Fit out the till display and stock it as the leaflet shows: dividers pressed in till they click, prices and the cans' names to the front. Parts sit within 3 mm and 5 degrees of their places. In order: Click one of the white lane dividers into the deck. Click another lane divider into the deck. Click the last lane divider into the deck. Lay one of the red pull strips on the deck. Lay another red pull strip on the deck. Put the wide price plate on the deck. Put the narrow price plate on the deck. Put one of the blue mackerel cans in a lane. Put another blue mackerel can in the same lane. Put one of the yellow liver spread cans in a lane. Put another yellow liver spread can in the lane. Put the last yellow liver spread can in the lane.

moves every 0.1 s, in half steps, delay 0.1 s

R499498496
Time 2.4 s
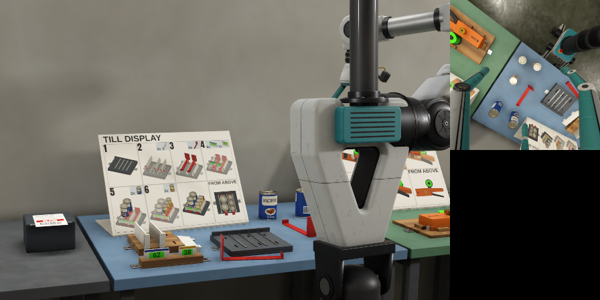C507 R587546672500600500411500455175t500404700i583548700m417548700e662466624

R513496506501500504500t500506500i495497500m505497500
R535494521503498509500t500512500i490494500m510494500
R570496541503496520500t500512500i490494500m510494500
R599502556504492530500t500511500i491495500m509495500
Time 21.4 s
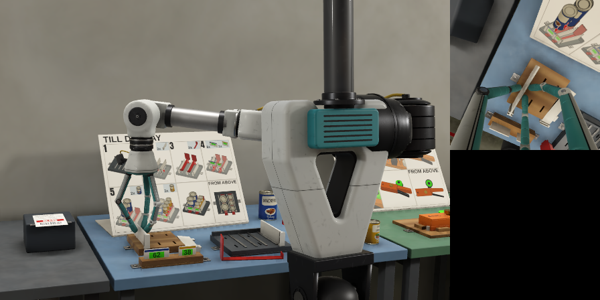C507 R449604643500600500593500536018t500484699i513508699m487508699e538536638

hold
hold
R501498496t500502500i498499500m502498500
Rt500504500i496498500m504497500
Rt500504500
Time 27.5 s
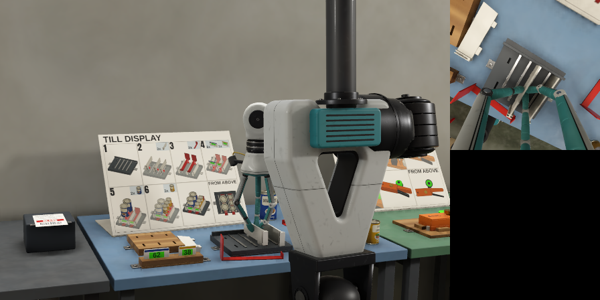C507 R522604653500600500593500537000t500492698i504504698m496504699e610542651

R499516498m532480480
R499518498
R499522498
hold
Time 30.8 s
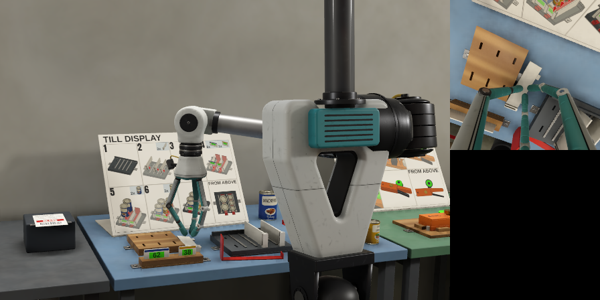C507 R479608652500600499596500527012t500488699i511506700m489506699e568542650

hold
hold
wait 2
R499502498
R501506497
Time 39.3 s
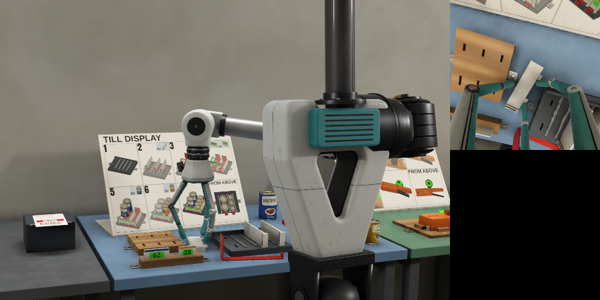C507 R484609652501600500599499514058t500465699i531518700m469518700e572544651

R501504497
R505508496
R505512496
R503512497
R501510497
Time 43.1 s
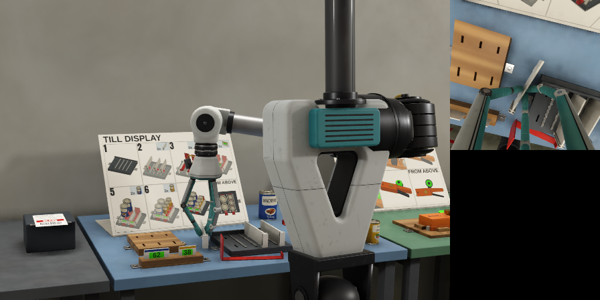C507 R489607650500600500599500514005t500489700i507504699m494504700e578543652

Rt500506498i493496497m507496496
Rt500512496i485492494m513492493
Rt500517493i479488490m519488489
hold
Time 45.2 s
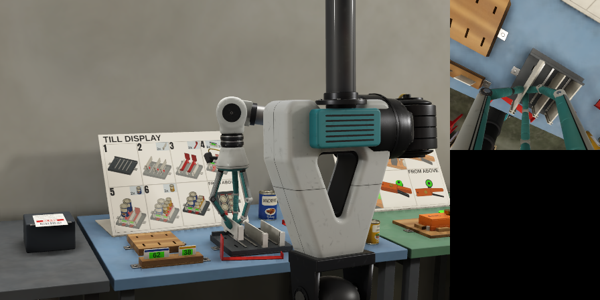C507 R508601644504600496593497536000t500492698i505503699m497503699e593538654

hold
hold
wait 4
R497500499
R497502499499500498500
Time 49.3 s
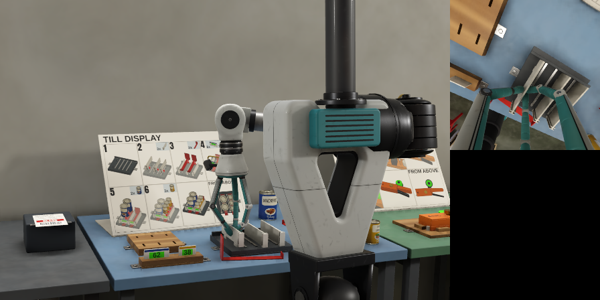C507 R508605644505600495593497536000t500492698i504503698m497503699e592540654

hold
hold
R499508496t500522491i472483485m528483484
R499514496t500526489i468481482m532480481
R499520496502500499500i467481481m532480480
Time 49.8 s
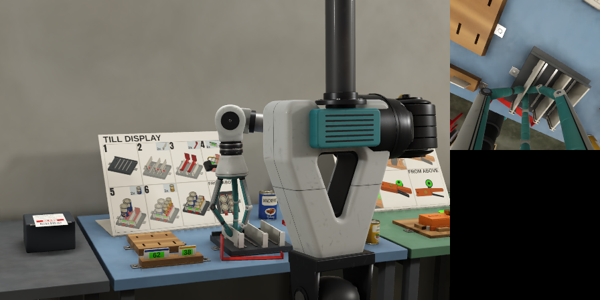C507 R508606644505600495593497536000t500492698i504503698m497503699e592540654

R499518498
R499520498
R499524498i468480481m532480480
Rt500525489
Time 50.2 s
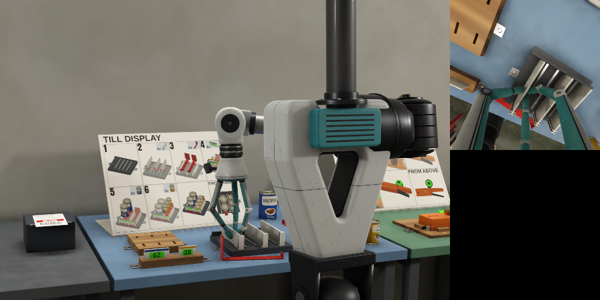C507 R508607644505600496593497536000t500493698i504503698m497503698e592541654

R499520498
R499512498t500525489
R501502497
R501498497
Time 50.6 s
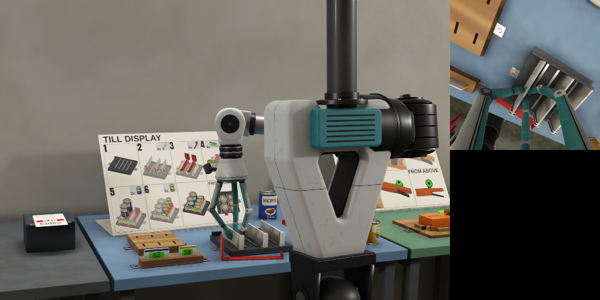C507 R508607644505600496593497536000t500493697i504504698m497504698e592541654

R501494497
hold
hold
hold
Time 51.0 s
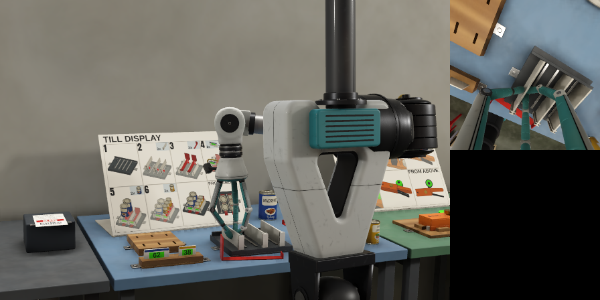C507 R508607644506600496593496536000t500493697i504503698m497503698e592540654

hold
hold
R501494497
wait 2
Rt500513495i483490492m517489492
R499492498t500501500i500500501m500500501
Rt500499500i501501500m499501500
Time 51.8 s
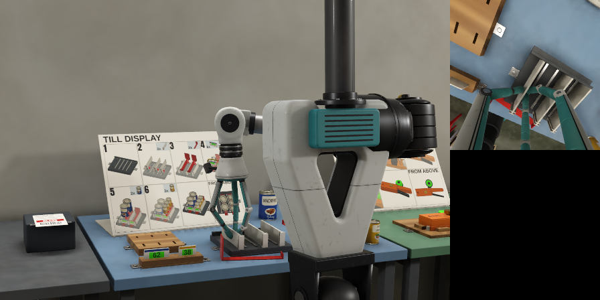C507 R508607644506600496593496536000t500492698i504503698m497503698e592540654

R499488498t500499499m499501499
R499474498t500499499i501501499m499501499
R502454499t500499499i502501499m499501499
R517434507500494500500t500492501i508504500m491504500
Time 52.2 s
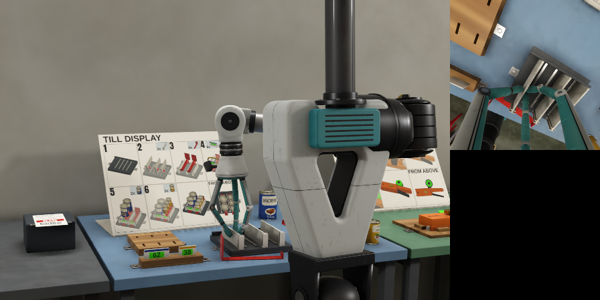C507 R508605644506600496593496536004t500489698i506505699m494505699e592540654

R536422519500488500500t500490502i508504501m491504501
R567436533501480502500t500493502i507503501m492503501
R592456550501474504500t500499501
R608478559501468504500t500502500
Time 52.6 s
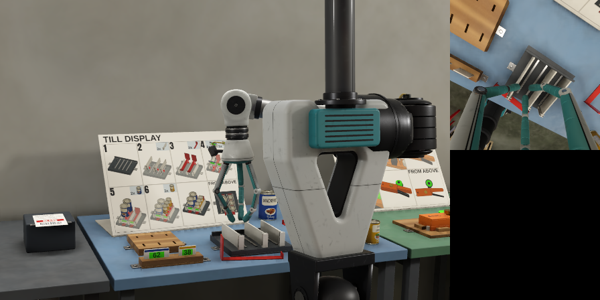C507 R513594647505600496591497541023t500480699i514509699m486509699e597534654

R616490563501466504500
R616496563501464504500i501500500m499500500
R616498563501462504500
R616498563501462504500
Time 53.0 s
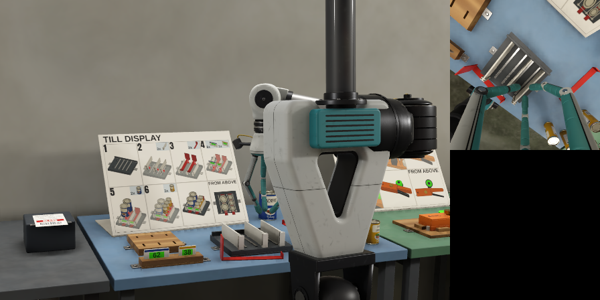C507 R531592657503600498582499557023t500481699i515509699m485509699e616533651

R616498563503462503500
R613500562503466501500
R606502558503470501500e583490458
R590510551503476501500
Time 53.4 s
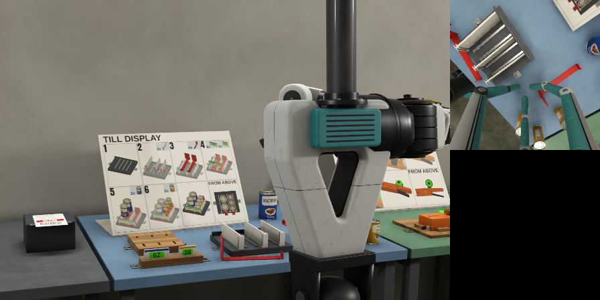C507 R550592668501600499568500573024t500482699i516509699m484509699e634532645

R572518540503482501500
R547526524502488499500
R523530511
R507522502
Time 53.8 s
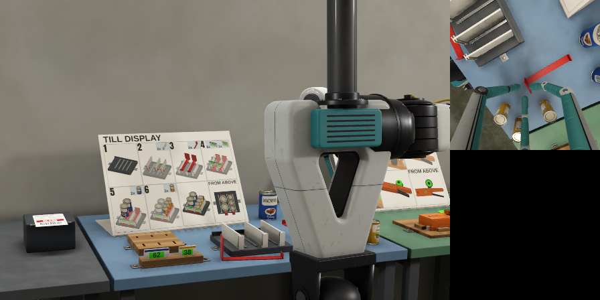C507 R563595676500600500559500580024t500482699i516509699m484509699e643532639

R499512498500500500500
hold
hold
hold
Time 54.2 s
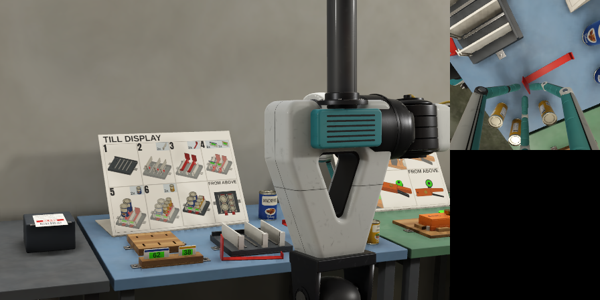C507 R564598677500600500559500581024t500482699i516509699m484509699e644533639

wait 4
R497498499
hold
hold
hold
R499496496
R499498496t500503500i498499500m502499500
R499506496500498500500t500505500i496498500m504498500
R499518496m504498500
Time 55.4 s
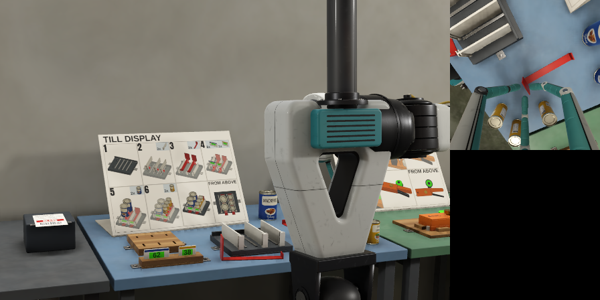C507 R564598677500600500559500581023t500482699i516509699m484509699e644533639

R499524498t500505500i496498500m504498500
R499522498t500505500i496498500m504498500
R499514498t500505500m504498500
R499508496t500505500i496498500m504498500
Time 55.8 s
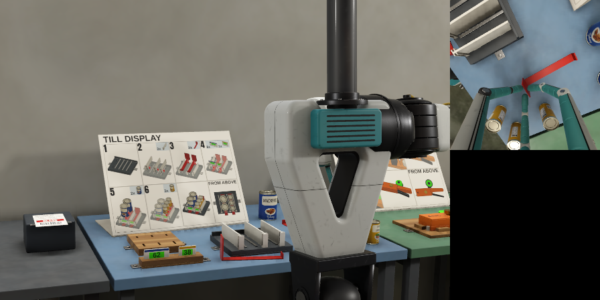C507 R564602677500600500558500581011t500489699i511506699m489506699e644534639

Rt500505500i496498500m504498500
Rt500501500m504498500
R499498498t500499500i501500500m504498500
Rt500501500i499499500m501499500
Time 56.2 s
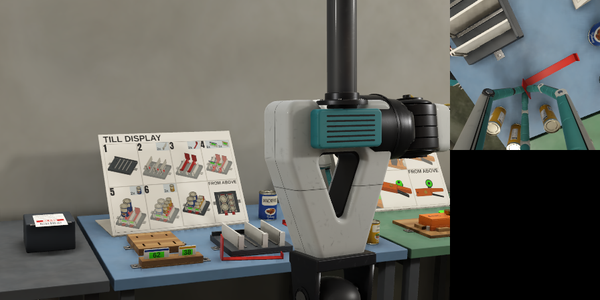C507 R564603677500600500558500582003t500493700i508505700m494504700e644534639

Rt500508497i491495496m507496496
Rt500514495i483490493m515492493
Rt500515494i481489492m517490492
Ri482489492m517490492
Ri482489492
Rt500514494i481489491
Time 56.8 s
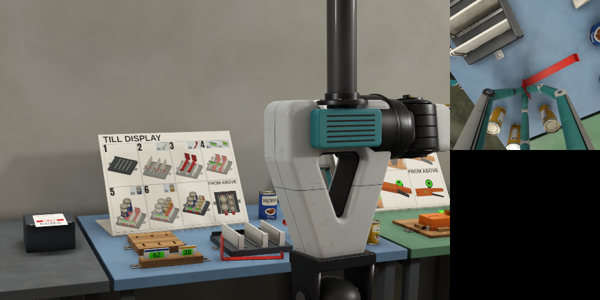C507 R564603677500600500558500582000t500495699i507504699m496502699e644534639

R499486496t500515494i481488491m518490491
R499466496
R488448496502518499500i480488491
R469440492503552501500t500515494m519489491
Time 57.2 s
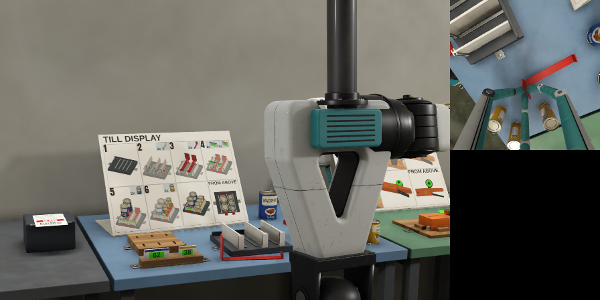C507 R564600677500600500558500581000t500496699i507505699m496502699e644534639

R452448490503588501500
R442460487503610501500
R440472487502622499500e454492527
R440480487502626499500
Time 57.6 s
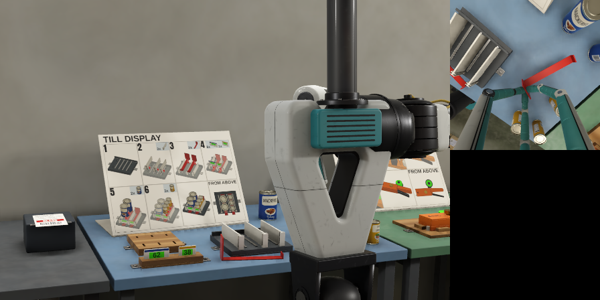C507 R556593676500600501589500546000t500496699i507505699m496502699e639532642

R445482488502628499500
R447484487502628499500
R447484489504628499500
R449486488504628499500
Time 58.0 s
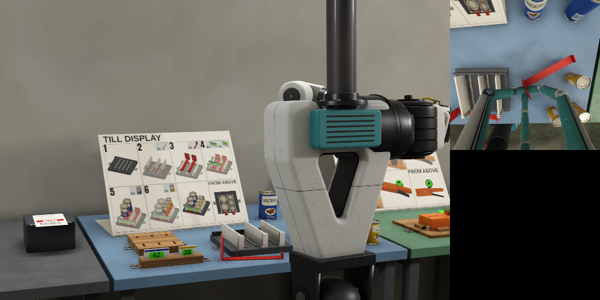C507 R548590674501600502597499476000t500496699i507505699m496502699e631531646

R450486490504630499500
R450484490502630499500
R448484491501628497500
R448484491499628498500e450494516
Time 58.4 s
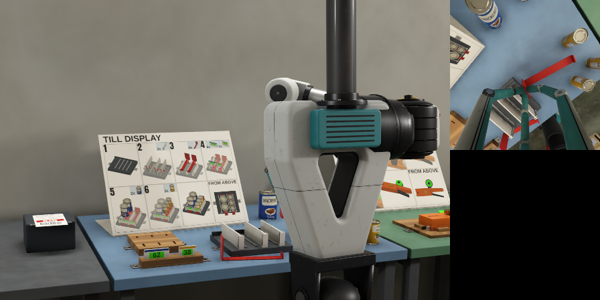C507 R540588673503600501556499417000t500496699i507505699m496502699e623532649

R445484490499628498500e448492514
R443484489499630498500e453476512
R438484486499626498500e449478512
R434488487499622498500e445484511
